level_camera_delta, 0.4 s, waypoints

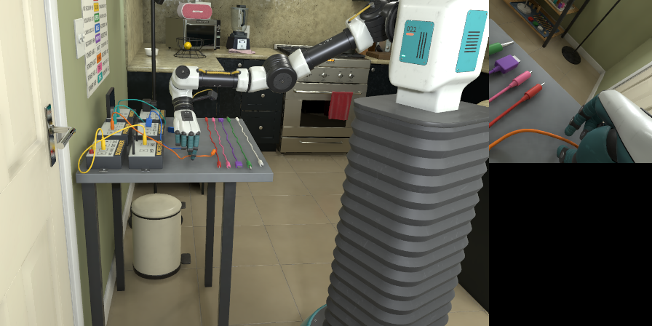R -141 461 1316, 0 100 0, 32 0 -95, 5, tips 15 33 124, 16 63 125, 6 43 75, -10 40 66, -22 39 60. Base. Camera 1338, 2 34 94, 100 -6 0

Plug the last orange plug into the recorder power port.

R500500500500500500495t500506500i500495500m500500500r500500500l500500500 B500500500
